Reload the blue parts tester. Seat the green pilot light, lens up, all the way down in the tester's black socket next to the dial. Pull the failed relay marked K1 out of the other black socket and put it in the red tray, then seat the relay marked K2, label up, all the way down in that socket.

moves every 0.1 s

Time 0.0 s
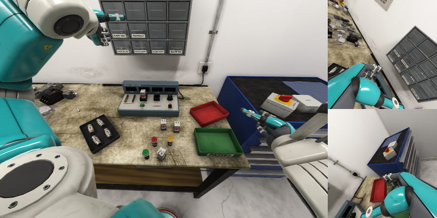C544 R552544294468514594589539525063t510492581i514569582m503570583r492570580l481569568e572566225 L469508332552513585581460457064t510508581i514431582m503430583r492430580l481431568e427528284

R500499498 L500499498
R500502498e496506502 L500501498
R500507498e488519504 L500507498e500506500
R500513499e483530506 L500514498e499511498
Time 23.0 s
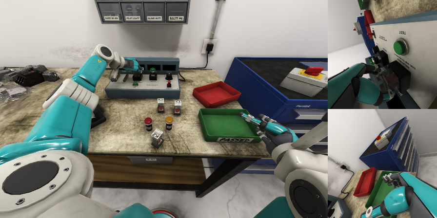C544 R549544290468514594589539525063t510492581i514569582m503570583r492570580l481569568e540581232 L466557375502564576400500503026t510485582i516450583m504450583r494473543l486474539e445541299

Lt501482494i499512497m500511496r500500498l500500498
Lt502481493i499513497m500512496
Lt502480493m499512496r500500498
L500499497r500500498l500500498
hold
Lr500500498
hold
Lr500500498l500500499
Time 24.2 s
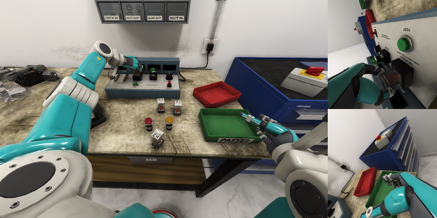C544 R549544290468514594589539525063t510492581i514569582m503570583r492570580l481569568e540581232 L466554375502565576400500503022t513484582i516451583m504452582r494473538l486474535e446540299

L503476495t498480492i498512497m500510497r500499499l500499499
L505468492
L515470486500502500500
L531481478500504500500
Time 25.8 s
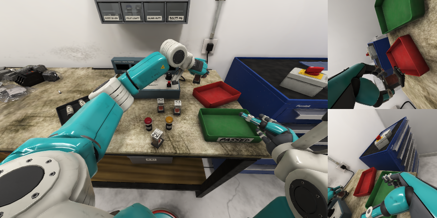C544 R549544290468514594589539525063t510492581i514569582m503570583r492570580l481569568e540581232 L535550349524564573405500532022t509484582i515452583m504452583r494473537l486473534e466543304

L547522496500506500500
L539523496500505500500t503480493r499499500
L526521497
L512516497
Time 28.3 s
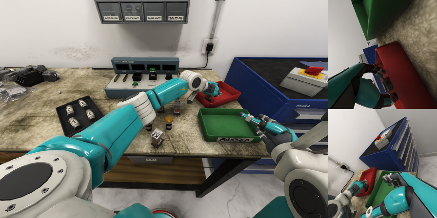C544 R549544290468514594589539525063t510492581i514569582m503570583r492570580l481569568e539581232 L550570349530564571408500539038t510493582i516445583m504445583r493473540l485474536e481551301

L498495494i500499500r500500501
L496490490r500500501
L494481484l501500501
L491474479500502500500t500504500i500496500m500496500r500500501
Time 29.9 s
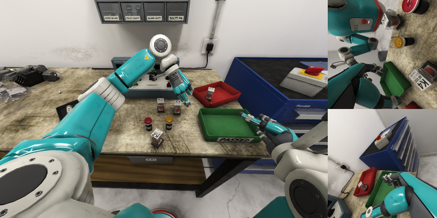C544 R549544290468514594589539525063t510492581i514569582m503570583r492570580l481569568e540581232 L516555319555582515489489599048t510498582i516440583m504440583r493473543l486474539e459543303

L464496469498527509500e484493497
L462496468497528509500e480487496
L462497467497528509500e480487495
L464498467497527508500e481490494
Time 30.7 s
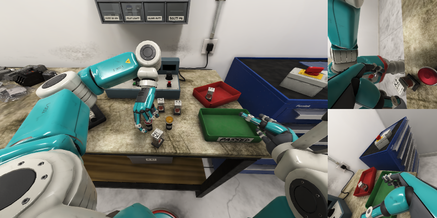C544 R549544290468514594589539525063t510492581i514569582m503570583r492570580l481569568e540581232 L490558296534591478554500584048t510498582i516440583m504440583r493473543l486474539e445537299

L501507496
hold
hold
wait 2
L500500499
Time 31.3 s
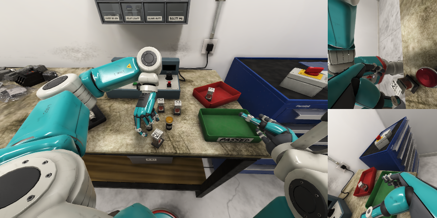C544 R549544290468514594589539525063t510492581i514569582m503570583r492570580l481569568e540581232 L491560296534591478555500584048t510498582i516440583m504440583r493473543l486474539e445538299

L501500500
hold
hold
hold
L502505498
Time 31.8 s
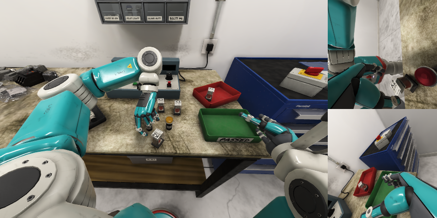C544 R549544290468514594589539525063t510492581i514569582m503570583r492570580l481569568e540581232 L491560296534591478555500584048t510498582i516440583m504440583r493473543l486474539e445538299

L504512497
L507520496
L509524496t500498500i500502500m500501500
L507520496t500492500i500504500m500503500l501500499
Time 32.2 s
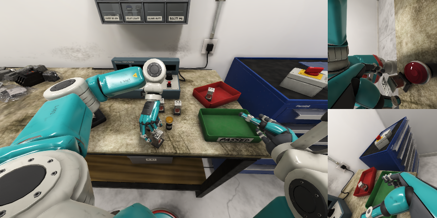C544 R549544290468514594589539525063t510492581i514569582m503570583r492570580l481569568e540581232 L493566295534591478555500584048t510498582i516440583m504440583r493473543l486474539e447540300

L505513496t500498500i500501500m500501500l501500500
L503506496i500501500m500501500
L501502497
hold
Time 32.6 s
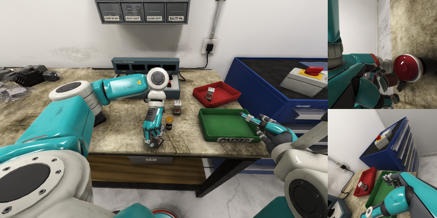C544 R549544290468514594589539525063t510492581i514569582m503570583r492570580l481569568e540581232 L495571295534591478555500584043t510495582i516443583m504442583r493473543l486474539e447542300

Lt500494500i500506500m500505500
Lt500494500
Li500505500m500505500
Lt500495500i500499500m500505500
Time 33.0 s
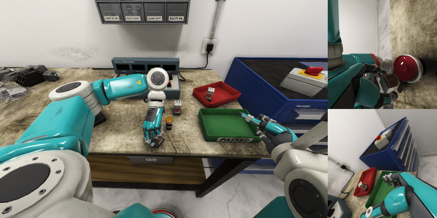C544 R549544290468514594589539525063t510492581i514569582m503570583r492570580l481569568e540581232 L495571295534591478555500584034t510491582i516447583m504447583r493473543l486474539e447542300

Lt500501500m500505500
Lt500499500i500502500m500501500
Lt500493499i500505500m500503499r500500499l500500499
Lt501485497i499508499m500504498r500500498l500500498
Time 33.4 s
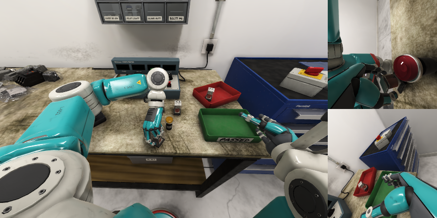C544 R549544290468514594589539525063t510492581i514569582m503570583r492570580l481569568e540581232 L495571295534591478555500584033t510491582i516448583m504448583r493473543l486474539e447542300

Lt501484497i499507499m500506498
Li499508499m500507498r500500498
Lr500500498l500500498
hold
Lr500500498
hold
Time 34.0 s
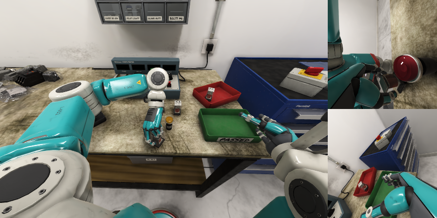C544 R549544290468514594589539525063t510492581i514569582m503570583r492570580l481569568e540581232 L495571295534591478555500584031t510489582i516449583m504448582r493473539l486474536e447542300

L500496499r500500498l501499498
L500490499
L500481499500502500500
L499469500500505500500
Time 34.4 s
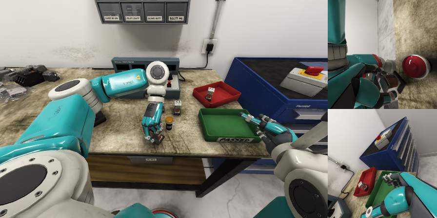C544 R549544290468514594589539525063t510492581i514569582m503570583r492570580l481569568e540581232 L495566295534591477556500583031t510489582i516449583m504448582r493473538l486473534e448541300

L498467502500510500500e511483506
L498476504500517500500e511472506
Re500499501 L497485506500522500500e512462503
L496488507500525500500e514456500
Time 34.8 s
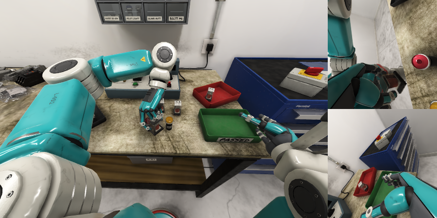C544 R549544290468514594589539525063t510492581i514569582m503570583r492570580l481569568e540581232 L493557297527591469576500565031t510489582i516449583m504448582r493473538l486473534e452530302

L495487508500527500500e518452496
L494486509501529501500e520453492
L494485509501529500500e521458489
L494485509500530500500e521464487
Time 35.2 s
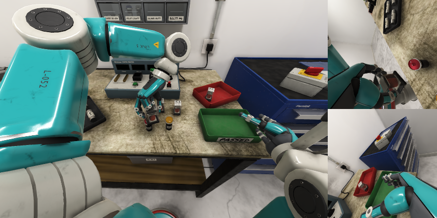C544 R549544290468514594589539525063t510492581i514569582m503570583r492570580l481569568e539581232 L491552301514591462594500534031t510489582i516449583m504448582r493473538l486473534e458511299

L494486509500530500500e519472487
L495486509500530500500e515478488
L495486508500530500500e510484490
L495488508500531500500e506488492
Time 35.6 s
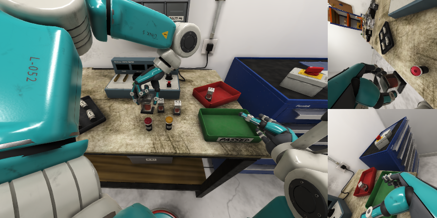C544 R549544290468514594589539525063t510492581i514569582m503570583r492570580l481569568e539581232 L488546305497591460600500491031t510489582i516449583m504448582r493473538l486473534e464501293

L495490509500531500500e502493495
L496493510500530500500
L496496511500530500500
L496501512500530500500
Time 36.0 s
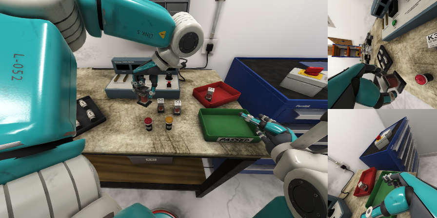C544 R549544290468514594589539525063t510492581i514569582m503570583r492570580l481569568e539581232 L486543311477591466583500445031t510489582i516449583m504448582r493473538l486473534e462499292

L496505513500530500500
L497509514500530500500
L498512515500530500500e488513507
L498514516501530500500e484520509
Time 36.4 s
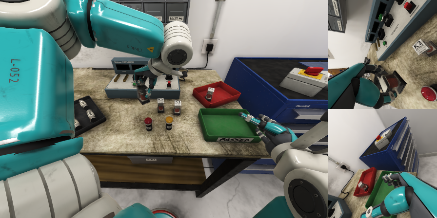C544 R549544290468514594589539525063t510492581i514569582m503570583r492570580l481569568e539581232 L484547317466591477556500417031t510489582i516449583m504448582r493473538l486473534e457503294

L497516517501530500500e482524509
L496516517500530500500e480525507
L497516517500530500500e479526505
L497516517500530500500e478529503
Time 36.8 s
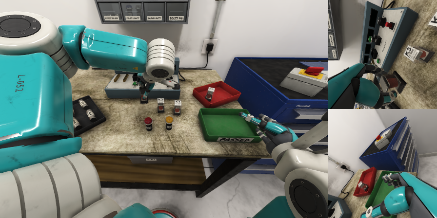C544 R549544290468514594589539525063t510492581i514569582m503570583r492570580l481569568e540581232 L483554326460591493516500401031t510489582i516449583m504448582r493473538l486473534e449513296

L497516517501530500500e478532501
L496516516501530500500e478531497
L496515516500530500500e479528494
L496514515500528500500
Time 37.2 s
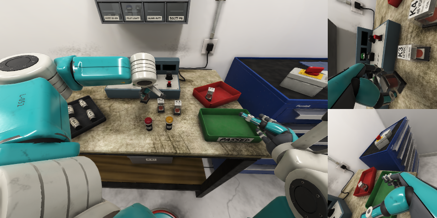C544 R549544290468514594589539525063t510492581i514569582m503570583r492570580l481569568e540581232 L481562335462591513467500405031t510489582i516449583m505448582r493473538l486473534e439526295

L496514514501524500500
L498513509501517500500
L499511504500510500500
L500507500
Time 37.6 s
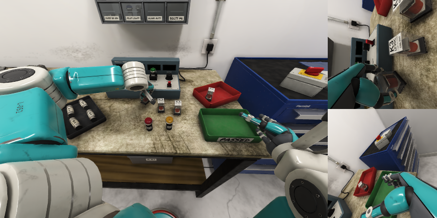C544 R549544290468514594589539525063t510492581i514569582m503570583r492570580l481569568e540581232 L480567339465591521448500415031t510489582i516449583m505448582r493473538l486473534e435530292

L500503499500501500500
hold
hold
L500503498499500499500
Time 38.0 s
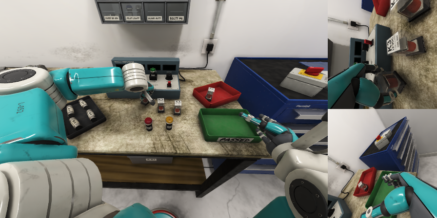C544 R549544290468514594589539525063t510492581i514569582m503570583r492570580l481569568e540581232 L480568339465591522447500415031t510489582i516449583m505448582r493473538l486473534e435531292

L500507497
L500508497499499499500
L500506498
L500503498
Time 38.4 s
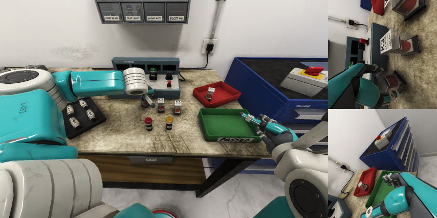C544 R549544290468514594589539525063t510492581i514569582m503570583r492570580l481569568e540581232 L480571339467592520448500414031t510489582i515449583m504448582r493473538l486473534e435531292

L500501498t500489498i500506499m499505499r500499499
Lt500496500i500502500m500502500r500499500
Lt501501500i500499500m500499500r500501500
Lt501503500i500496500m501497500r500501500
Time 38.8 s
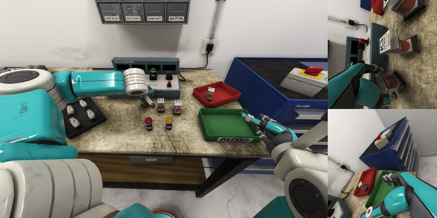C544 R549544290468514594589539525063t510492581i514569582m503570583r492570580l481569568e540581233 L480572339467592520448500414033t509491582i516448583m504448582r494473538l486473534e435531293

Lt501504500i500494500m500494500
Lt501506500i500494500m500493500r500500502l500501502
Lt500505500m500496500
Lt500503500r500500505l500501504
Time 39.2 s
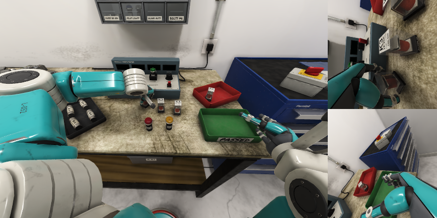C544 R549544290468514594589539525063t510492581i514569582m503570583r492570580l481569568e540581232 L480572338467592520448500414045t510497582i516442583m504441582r494473540l486474536e435531292

L500498498t500502500i500498500m500499500
L502494498
L504488497l500500501
L506477495r500500501l500500501
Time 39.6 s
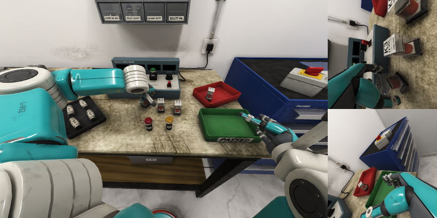C544 R549544290468514594589539525063t510492581i514569582m503570583r492570580l481569568e540581232 L481569338467592520448500414048t510498582i516440583m504441582r494473543l486474538e435531293

L507469493500499499500t500496500i500504500m500504500
L506467493498494492500t500493500i500503500m500503500
L504471494496488483500t500497500i500503500m500503500
L499480496495482476500t500495500i500502500m500503500
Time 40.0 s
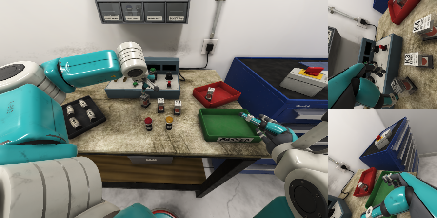C544 R549544290468514594589539525063t510492581i514569582m503570583r492570580l481569568e540581232 L484557336476596515456503410040t510493582i516443583m504444582r494474544l486474539e435529292

L496490497494478473500t500501500i500501500m500501500
L494496497493477472500
L494498497493477472500
L495498497493477472500
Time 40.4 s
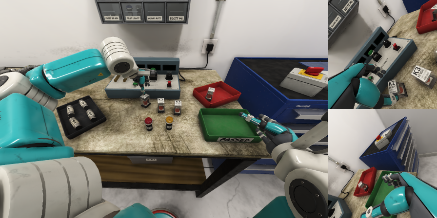C544 R549544290468514594589539525063t510492581i514569582m503570583r492570580l481569568e540581232 L483555335518598503494504400039t510494582i516444583m504445582r494474544l486474539e430532288

L495498497492478472500
L495498497490478473500
L495499496489477473500
L495500496489477473500
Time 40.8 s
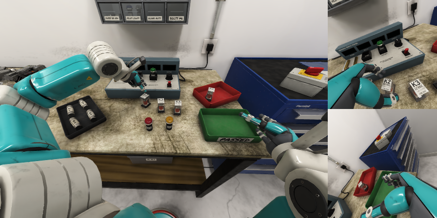C544 R549544290468514594589539525063t510492581i514569582m503570583r492570580l481569568e540581232 L481554334555583502525486404040t510494582i516444583m504445582r494474544l486474539e426536284

L495500496488478474500
L495500496487478474500e496513491
L496501496486478474500e495512491
L497501496485478474500e496509492
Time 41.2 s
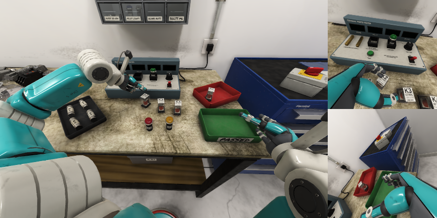C544 R549544290468514594589539525063t510492581i514569582m503570583r492570580l481569568e540581232 L480554334581558510542455421040t510494582i516444583m504445582r494474544l486474539e424541279

L496501495484479475500e497509492
L497501495483479475500e497508492
L497502495482479476500e498508493
L497502495481479477500e499508494
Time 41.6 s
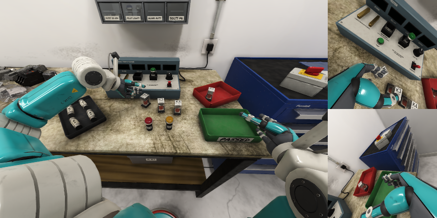C544 R549544290468514594589539525063t510492581i514569582m503570583r492570580l481569568e540581233 L479554333591531526540423450040t510494582i516444583m504445582r494474544l486474539e422545275

L497501495481479477500
L498501495480480477500
L498502495479480477500
L498501495478480478500
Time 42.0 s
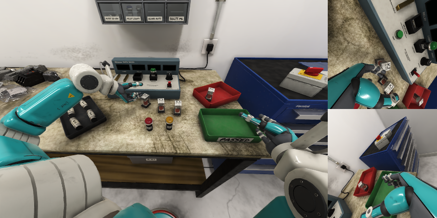C544 R549544290468514594589539525063t510492581i514569582m503570583r492570580l481569568e540581232 L478555332589513544523405481040t510494582i516444583m504445582r494474544l486474539e422548272

L498501495477481479500e501506498
L499501495477481479500e501507498
L499501495476481479500e501506498
L498501495475482480500
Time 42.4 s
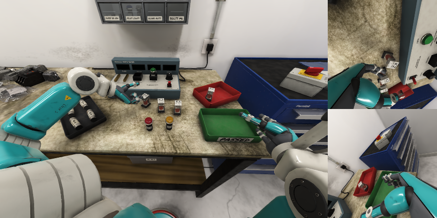C544 R549544290468514594589539525063t510492581i514569582m503570583r492570580l481569568e540581233 L477555331574506567489403522040t510494582i516444583m504445582r494474544l486474539e422551271

L498501495474483480500
L499501495474483481500
L499501496473483482500e501501501
L498501496472483483500e501503501
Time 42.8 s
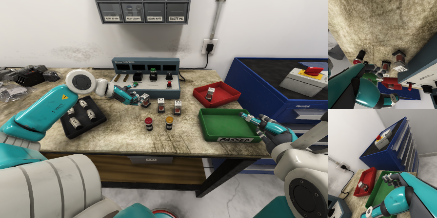C544 R549544290468514594589539525063t510492581i514569582m503570583r492570580l481569568e540581232 L476556330560515578459421546040t510494582i516444583m504445582r494474544l486474539e422551270

L498501496472484483500
L498501497471485483500
L498501497471485483500
L498501497470485484500
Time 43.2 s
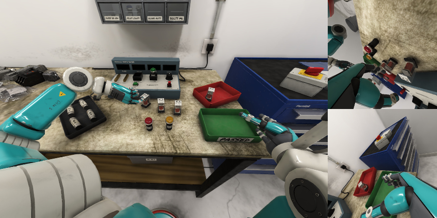C544 R549544290468514594589539525063t510492581i514569582m503570583r492570580l481569568e540581233 L475557329548535580431458559040t510494582i516444583m504445582r494474544l486474539e422551270

L499502497471486485500e501499503
L500506500474488487500
L501510502479490489500
L502511503487494493500
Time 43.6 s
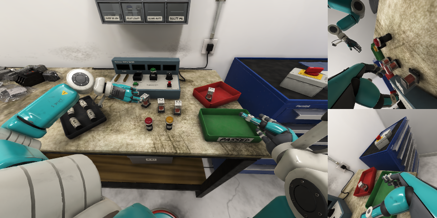C544 R549544290468514594589539525063t510492581i514569582m503570583r492570580l481569568e540581232 L474561330543555571416495554040t510494582i516444583m504445582r494474544l486474539e422550271

L503510503
L502506502
L501502500
L501500498500500500500
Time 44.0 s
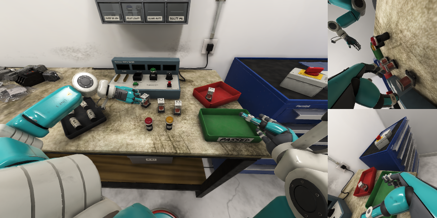C544 R549544290468514594589539525063t510492581i514569582m503570583r492570580l481569568e540581232 L475564331543557570415500553040t510494582i516444583m504445582r494474544l486474539e422550272

hold
hold
L500499499
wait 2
L502503502
L504508506
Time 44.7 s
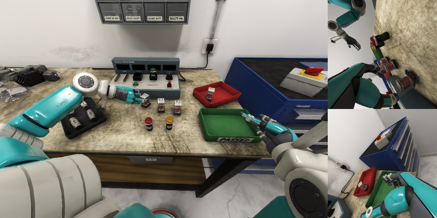C544 R549544290468514594589539525063t510492581i514569582m503570583r492570580l481569568e540581232 L475564331543557570415500553040t510494582i516444583m504445582r494474544l486474539e422550272

L507513512500501500500
L509515515t500499500
L508513513t500493500i500503500m500503500
L506508508t500498500m500502500e505489513
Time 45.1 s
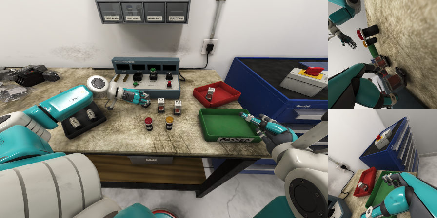C544 R549544290468514594589539525063t510492581i514569582m503570583r492570580l481569568e540581232 L479571337544558569416500554038t510492582i516445583m504445582r494474544l486474539e424547278

L503503503t500495500i500503500m500503500e503491508
Lt500501500i500501500m500500501
hold
Lt500496500i500505500m500505500
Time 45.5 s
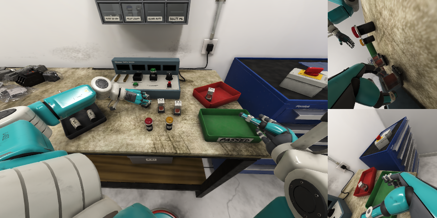C544 R549544290468514594589539525063t510492581i514569582m503570583r492570580l481569568e540581232 L479572339544557569416500553033t510490582i516447583m504447583r494474544l486474539e425545280

hold
Li500505500m500506499
Lt500496500i500505500m500505500
Lt500499500i500501500m500501500
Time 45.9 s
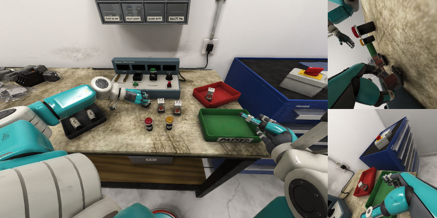C544 R549544290468514594589539525063t510492581i514569582m503570583r492570580l481569568e540581232 L479572339544557569415500553026t510487582i516451583m504452583r494474544l486474539e425545280

Lt500493498i500503499m500502499
Lt501487497i499505499m500505498r500500498l500500498
Lt501484496i499507498m499507497
Lt501486497l501500498
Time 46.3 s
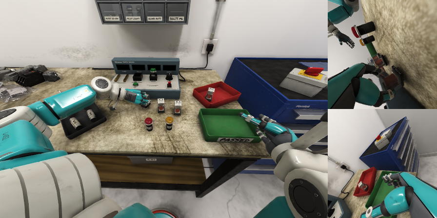C544 R549544290468514594589539525063t510492581i514569582m503570583r492570580l481569568e540581232 L479572339544557569415500553024t510485582i515452583m504452583r494473542l486474538e425545280

Lt501486496i499509498m499508497r500500498l501500498
Li499508498m500507498
Lr500500498
hold
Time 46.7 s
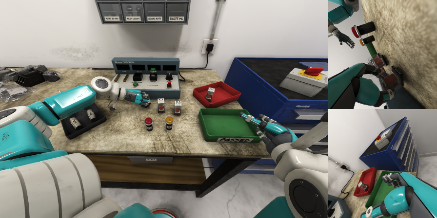C544 R549544290468514594589539525063t510492581i514569582m503570583r492570580l481569568e540581232 L479572339544557569415500553023t510485582i515452583m504453582r494474540l486474536e425545280

Lr500500498l500500499
hold
hold
hold
L500498497
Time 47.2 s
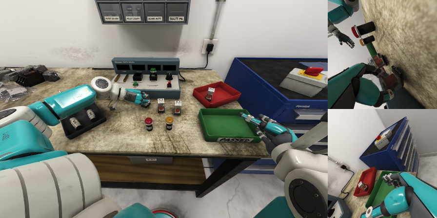C544 R549544290468514594589539525063t510492581i514569582m503570583r492570580l481569568e540581232 L479572339544557569415500553023t510485582i515452583m504453582r494474538l486474535e425545280

hold
hold
hold
L499493498
L499486498
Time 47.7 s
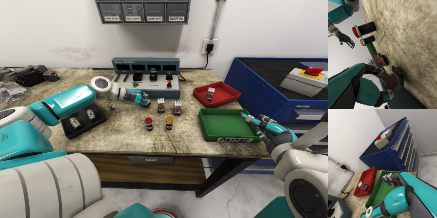C544 R549544290468514594589539525063t510492581i514569582m503570583r492570580l481569568e540581232 L479571339544557569415500553023t510485582i515452583m504453582r494474538l486474535e425545279

L499474499500499500500
L498463500500497500500e498488501
L494455504500491500500
L490452509501486500500
